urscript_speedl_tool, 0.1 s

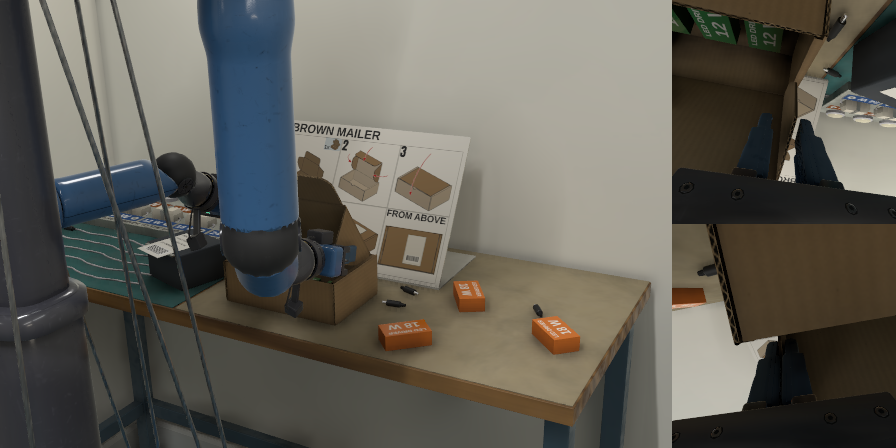R 1 558 1441, 50 25 83, -85 0 52, 6. L -189 519 1534, 41 59 70, -86 0 50, 26. Base. Camera 670, -1 33 94, 100 3 0

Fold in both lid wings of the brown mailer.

speedl(in_tool([0.000, 0.000, 0.000, 0.00, 0.00, 0.00]), a=5) # right
rq_move(255) # right
speedl(in_tool([0.000, -0.005, 0.000, 0.00, 0.00, 0.00]), a=5) # left
rq_move(96) # left
set_base([0.000, 0.000, 0.00])
